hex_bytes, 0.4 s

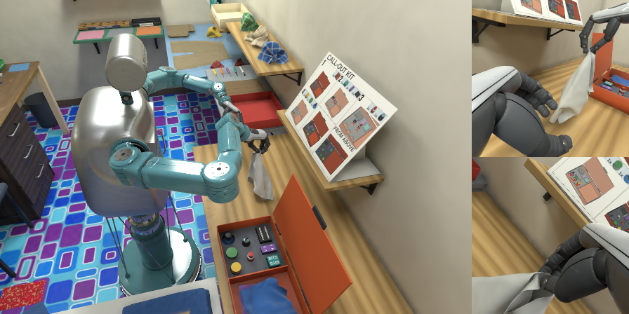R 91 768 900, 16 98 7, 90 -17 40, 0, tips 13 45 122, 20 56 125, 4 56 124. L -28 825 1134, -19 60 -77, -93 13 33, 40, tips 15 -20 124, 21 -74 125, 4 -74 125. Base. Camera 1012, 0 66 75, 100 0 0

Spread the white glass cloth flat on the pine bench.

9077814B780483271DFF38008008008008008008008008008A972284388FA40740955800800800800800800800800800800800800
